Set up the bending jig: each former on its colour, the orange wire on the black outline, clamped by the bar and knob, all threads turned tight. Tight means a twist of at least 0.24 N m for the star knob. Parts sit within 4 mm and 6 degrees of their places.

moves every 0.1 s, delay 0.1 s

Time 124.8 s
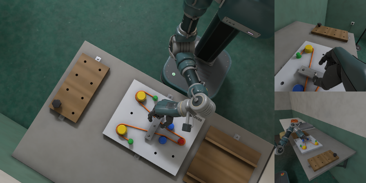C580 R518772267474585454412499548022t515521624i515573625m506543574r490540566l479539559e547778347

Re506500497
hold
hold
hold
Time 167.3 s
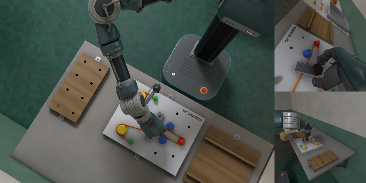C580 R516778265499600501582502443045t515517625i523577626m506577625r490540566l479539560e473700349

R502501501501447500500
R503501501501443500500e522520458
R503499500500441500500
R503499501500441500500e530502452
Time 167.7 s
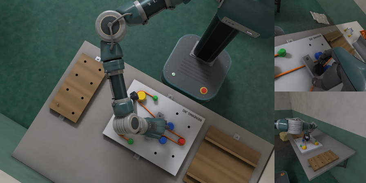C580 R517778264500600500596500526045t515517625i523577626m506577625r490540566l479539560e481709334

R502499501501442501500e533496454
R502498500501442502500e535491456
R502499500500441502500
R501499501500441501500e529492469
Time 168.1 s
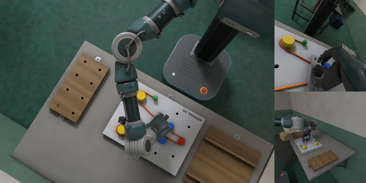C580 R517778264500600500557500582045t515517625i523577626m506577625r490540566l479539560e493708318

R500499501500441501500
R500498500500445502500
R500498500500453502500e511488490
R501499500500467501500
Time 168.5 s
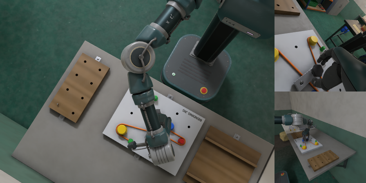C580 R517777265500600500480499598045t515517625i523577626m506577625r490540566l479539560e499704312

R501499500500483501500
hold
hold
hold
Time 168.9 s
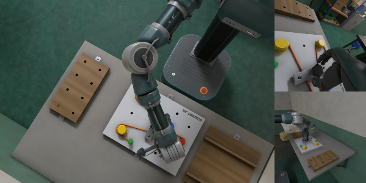C580 R516778265499600500471499596045t515517625i523577626m506577625r490540566l479539560e500702311

Rt500505500i500494500m500495500
hold
Rt500505500i500494500m500495500
Rt500505500i500494500m500495500
Rt500505500i500494500m500495500
